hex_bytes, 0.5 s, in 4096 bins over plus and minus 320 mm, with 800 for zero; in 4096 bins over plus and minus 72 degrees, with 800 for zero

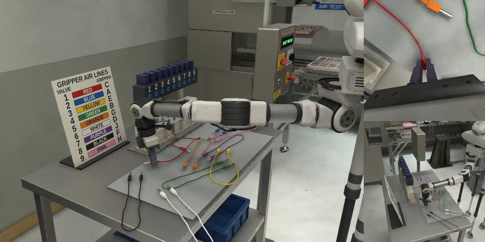R -108 619 1195, 16 99 7, 36 1 -93, 11. Base. Camera 652, 0 35 93, 100 0 0

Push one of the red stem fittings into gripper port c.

7F280A8258017F7816C3B800800800
